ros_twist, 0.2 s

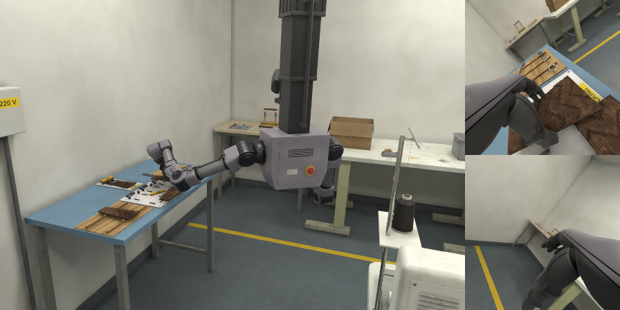R 550 -301 133, 47 0 -88, 88 0 47, 96, tips 15 -12 123, 26 105 124, 5 106 125, -16 106 122, -40 102 103. L 517 553 54, -2 -3 -100, -83 56 0, 71, tips 15 -4 124, 25 -91 125, 5 -89 125, -12 -43 56, -28 -40 51. Base. Camera -1500 685 773, 93 -24 -28, -25 -97 1

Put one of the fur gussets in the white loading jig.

right_twist: {linear: {x: 0.000, y: 0.000, z: 0.000}, angular: {x: 0.00, y: 0.00, z: 0.00}}
right_gripper: {position: 0.096}
right_thumb: {thumb_x: 0.000, thumb_y: 0.000, thumb_z: 0.000}
right_index: {index_x: 0.000, index_y: 0.000, index_z: 0.000}
right_middle: {middle_x: 0.000, middle_y: 0.000, middle_z: 0.000}
right_ring: {ring_x: 0.000, ring_y: 0.000, ring_z: 0.000}
right_little: {little_x: 0.000, little_y: 0.000, little_z: 0.000}
left_twist: {linear: {x: 0.000, y: 0.000, z: 0.000}, angular: {x: 0.00, y: 0.00, z: 0.00}}
left_gripper: {position: 0.056}
left_thumb: {thumb_x: 0.000, thumb_y: 0.000, thumb_z: 0.000}
left_index: {index_x: 0.000, index_y: 0.000, index_z: 0.000}
left_middle: {middle_x: 0.000, middle_y: 0.000, middle_z: 0.000}
left_ring: {ring_x: 0.000, ring_y: 0.000, ring_z: 0.000}
left_little: {little_x: 0.000, little_y: 0.000, little_z: 0.000}
cmd_vel: {linear: {x: 0.113, y: -0.085}, angular: {z: -0.07}}
